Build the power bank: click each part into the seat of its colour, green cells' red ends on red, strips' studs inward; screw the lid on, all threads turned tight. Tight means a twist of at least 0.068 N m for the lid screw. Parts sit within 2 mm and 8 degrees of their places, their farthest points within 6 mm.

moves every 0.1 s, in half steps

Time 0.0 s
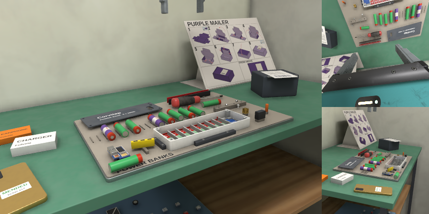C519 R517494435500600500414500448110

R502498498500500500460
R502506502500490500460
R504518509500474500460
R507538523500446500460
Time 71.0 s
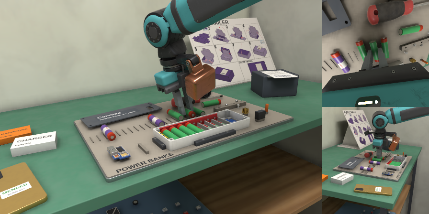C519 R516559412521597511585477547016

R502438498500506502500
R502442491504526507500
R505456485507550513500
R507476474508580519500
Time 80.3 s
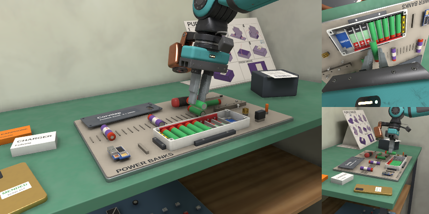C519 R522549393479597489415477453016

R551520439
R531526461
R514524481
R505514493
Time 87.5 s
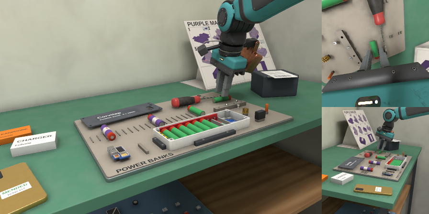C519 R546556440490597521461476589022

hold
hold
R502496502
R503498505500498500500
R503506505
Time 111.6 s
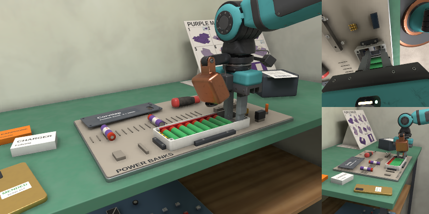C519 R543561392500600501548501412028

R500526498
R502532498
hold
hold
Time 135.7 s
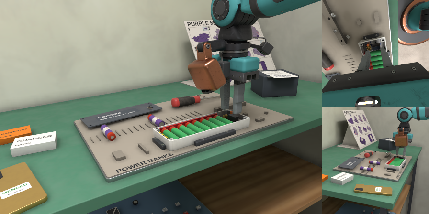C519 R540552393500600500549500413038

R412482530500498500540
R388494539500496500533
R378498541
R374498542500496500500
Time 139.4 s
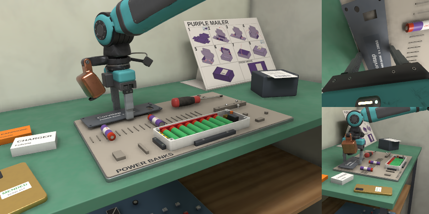C519 R470561418500600500554500416079

hold
hold
R502498498500500500494
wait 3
R502484500
R502468500
R504448499
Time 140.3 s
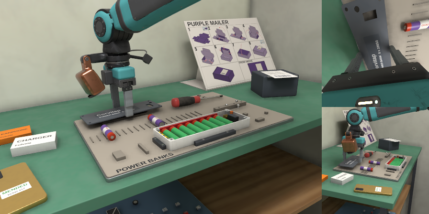C519 R470558418500600500554500416079

R507438496
R525442485
R549456470
R579474449500502500500
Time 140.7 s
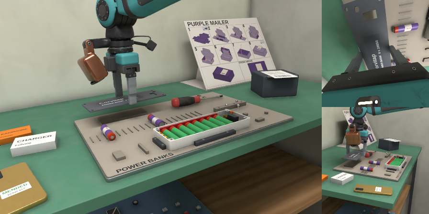C519 R475550415500600500554500416079

R601488436500504500500
R612494430500506500500
R616498427
R618498427500506498500
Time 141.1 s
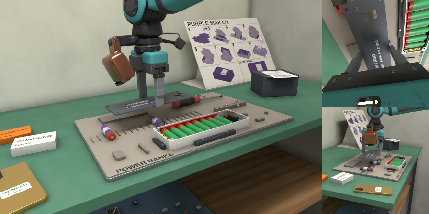C519 R494549402499600500552501414079

R617498425
R616496427500506498500
R612498428
R599508437498504500500
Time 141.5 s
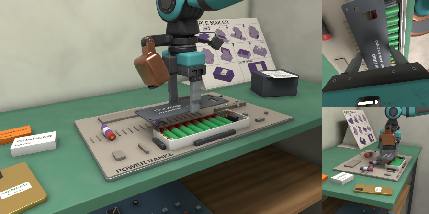C519 R514549390500600500549500413079

R581518447
R550524467
R525524483500502498500
R507518494
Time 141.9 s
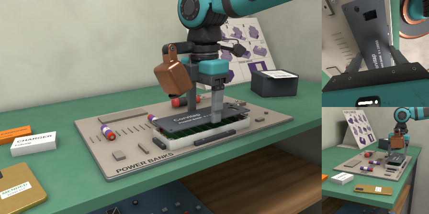C519 R523553384500600500548500412079

R502512498
hold
hold
hold
R502500500
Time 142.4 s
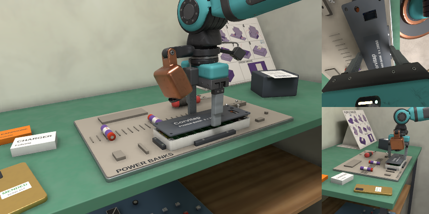C519 R523555384500600500548499412079

R502502500
R502506500502500502500
R500506500
R502506500
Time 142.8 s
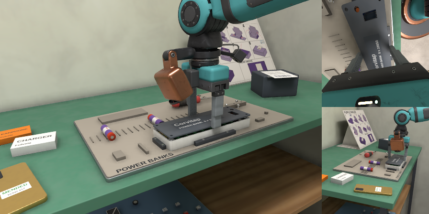C519 R523556384500600501548501412079

R502506498
R502504498
R502504498
hold
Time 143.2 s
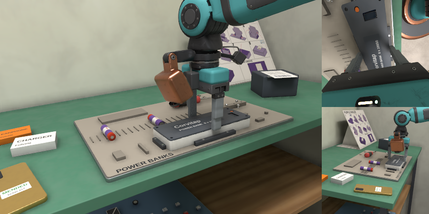C519 R523557384500600500548500412079

hold
R500500498
R500500498500500500510
R500500498500500500507
hold
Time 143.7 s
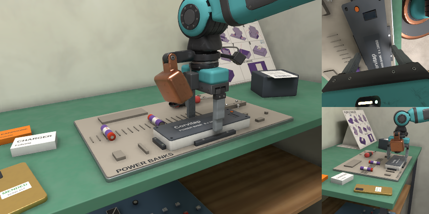C519 R523557384500600500548500412089

hold
hold
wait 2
R502486500
R502474502
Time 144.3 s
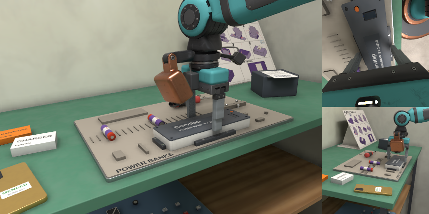C519 R523557384500600500548500412086

R509462513
R521460530500500500460
R537470560500500500460
R552484583500500500460
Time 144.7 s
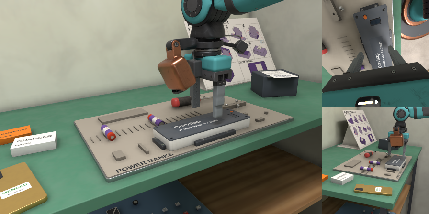C519 R526551389500600500548500412060

R562494602500500500460
R567498609500500500476
R570498610
R569500606
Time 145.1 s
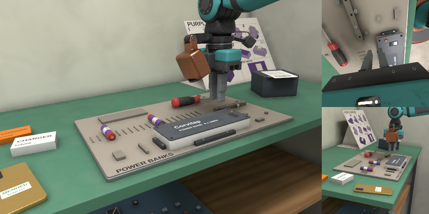C519 R537550408499600499548500412018

R560510594
R548520576
R530528547
R515526521
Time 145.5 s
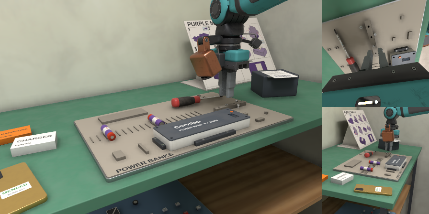C519 R546553422499600499548500412018

R505518503
R502508500
hold
hold
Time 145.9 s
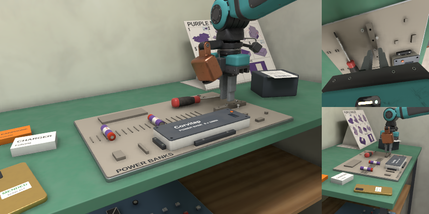C519 R546556423500600500548500412018

hold
hold
hold
R500498498
R499498496
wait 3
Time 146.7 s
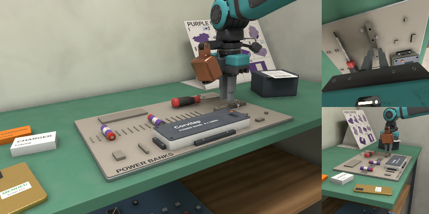C519 R546556422500600500548500412018

R500506500
R500514500
R502518500
R502518498
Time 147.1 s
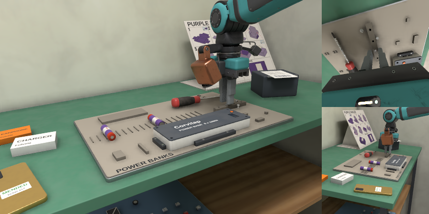C519 R546558423500600500548500412018

R502512498
hold
R500502498
hold
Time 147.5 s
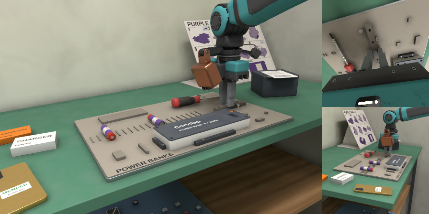C519 R546560422500600500548500412018

R500500498502500500482
R502498498
hold
hold
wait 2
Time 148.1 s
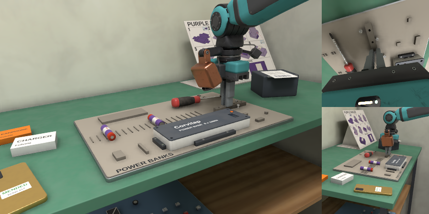C519 R546560422500600501548501412008

R500484500
R500470498
R499450496500498500500
R496440491500492500500
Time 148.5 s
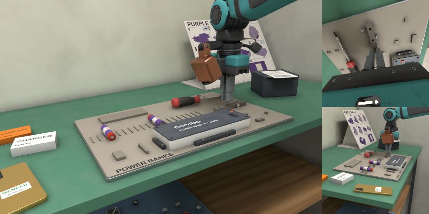C519 R546554422500600501549501413008

R480448471500472500500
R461464447500450500500
R440480418500424500500
R430490400500408500500
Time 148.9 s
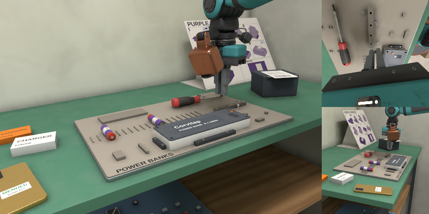C519 R539548413500600501574500433008

R422496389498398500500
R419500386498394500500
R419500386498392500500
R419498386498392500500
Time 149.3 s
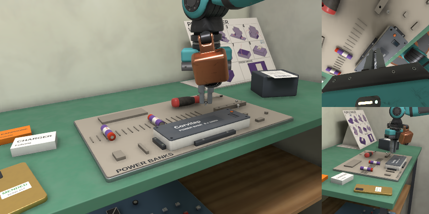C519 R525548393501600501600500491008

R419498386498394500500
R419500386498394502500
R420504390498396502500
R426510397498402500500
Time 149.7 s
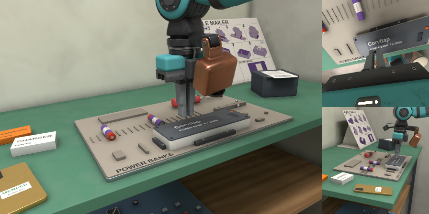C519 R510549374500600501586500552008

R442516418498424500500
R460520443498448500500
R479518470498472500500
R491512487
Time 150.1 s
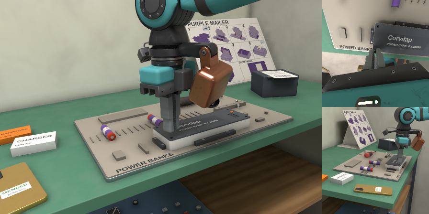C519 R503552365500600500566500575008

hold
hold
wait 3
R502502500
R504504499
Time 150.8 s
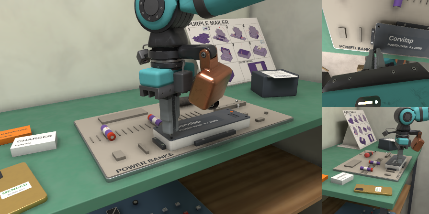C519 R503553365500600500565500576008

R504508499500502502500
R502506498
R502506498
R500506500
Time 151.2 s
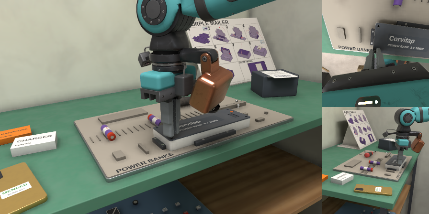C519 R504554365500600500566500575008

R502506500
R502506500
R502504498
hold
hold
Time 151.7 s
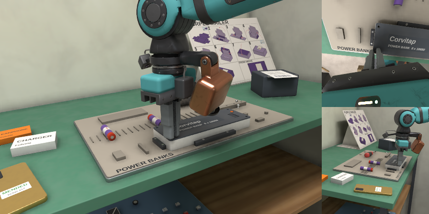C519 R504555365500600500566500575008

R502500498500544500500
R502500498500590500500
R502500498500624500500
R502500500500632500500
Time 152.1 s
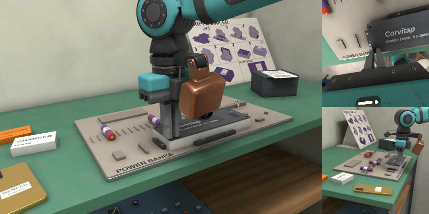C519 R504555365500600500591500542008

R502500500500634500500
R502500500500634500500
R502500500500634500500
R502500500500634500500
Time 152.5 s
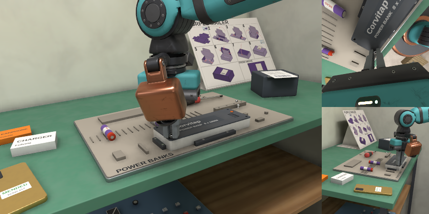C519 R504555365500600500593500463008

R502500500500636500500
R502500500500636500500
R502500500500636500500
R502500500500634500500
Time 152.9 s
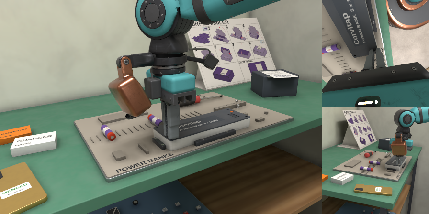C519 R504555365500600500536500407008

R502500500500634500500
R502500500502634500500
R502498500502634500500
R502498500502634500500
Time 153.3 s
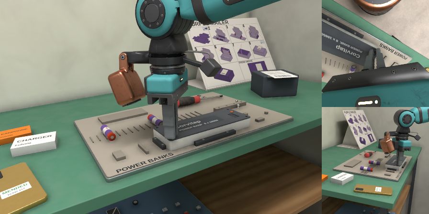C519 R504555365500600500457500409008

R502498500502634500500
R502498500502634500500
R502498500500634500500
R502498498500634500500
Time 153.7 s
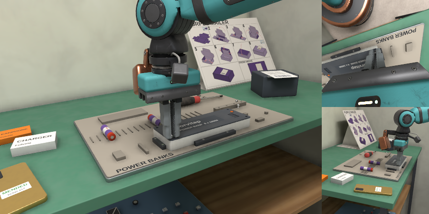C519 R504555365500600499405500469008

R502498498500634500500
R502498498500634498500
R502498498500634498500
R502498498500634498500
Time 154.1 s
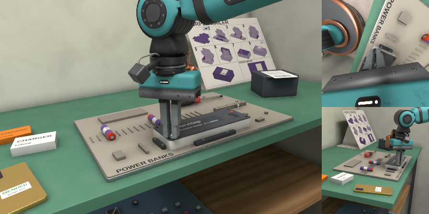C519 R504555365500600500408500539008

R502498498500634500500
R502498498500634500500
R502498498500634498500
R502498498500632498500
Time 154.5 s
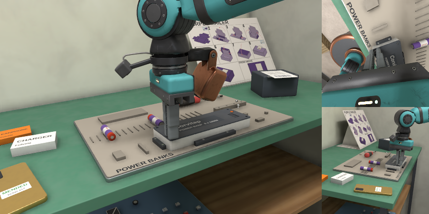C519 R504555365500600500475500597008

R502498498500612500500
R502498498500570500500
hold
hold
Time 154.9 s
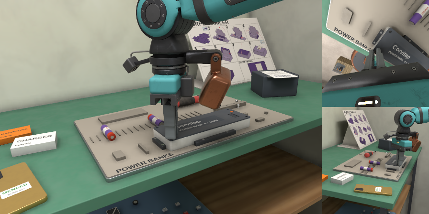C519 R504555365500600500526500597008

hold
hold
R500498500498456500510
R500498500498410500506
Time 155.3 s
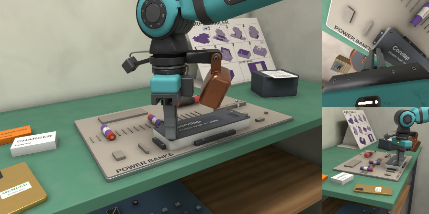C519 R504555365500600500513500599016

R500498500500376500500
R502498498500368500500
R502498498500366500500
R502498498500366500500
